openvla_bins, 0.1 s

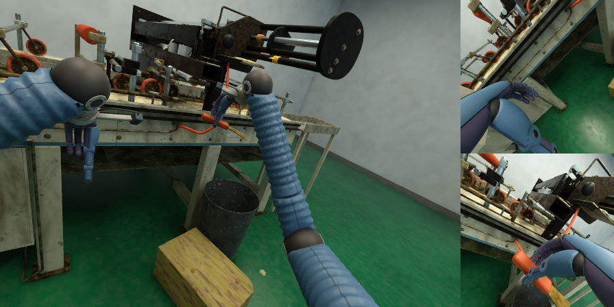R -55 -123 788, -51 67 54, -13 -68 72, 26, tips 14 24 146, 23 65 143, 6 64 143, -11 63 138. L -358 26 524, -26 90 36, 57 44 -69, 116, tips 15 27 139, 23 -111 142, 6 -111 142, -11 -112 137. Head -39 2. Camera 1090, 26 -89 -36

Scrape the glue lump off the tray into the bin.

129 106 121 133 118 123 23 128 128 128 128 128 128 128 128 128 128 128 128 128 128 128 128 128 128 255 128 128 128 128 128 128 128 128 128 128 128 128 128 128
